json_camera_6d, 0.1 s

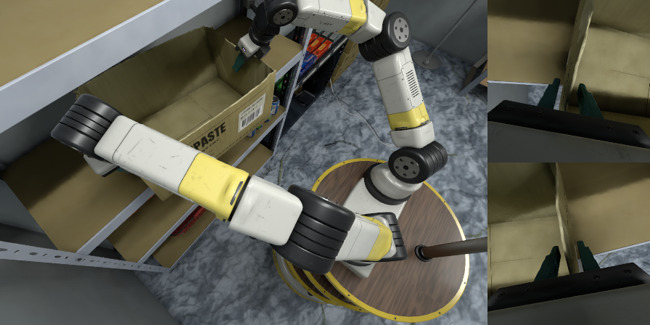R -8 -330 752, -35 13 93, 68 -65 35, 36. L -286 -1 575, -26 18 95, 75 -58 31, 36. Camera 1724, 3 -46 -89
{"right": {"position": [-0.008, -0.330, 0.752], "rotation": [-0.648, -0.749, -0.139, 0.675, -0.649, 0.350], "gripper": 0.036}, "left": {"position": [-0.286, -0.001, 0.575], "rotation": [-0.608, -0.794, -0.011, 0.751, -0.580, 0.314], "gripper": 0.036}}

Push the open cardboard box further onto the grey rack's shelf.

{"right": {"position": [-0.007, -0.330, 0.751], "rotation": [-0.643, -0.753, -0.138, 0.678, -0.644, 0.354], "gripper": 0.036}, "left": {"position": [-0.285, -0.002, 0.573], "rotation": [-0.606, -0.795, -0.009, 0.752, -0.577, 0.320], "gripper": 0.036}}
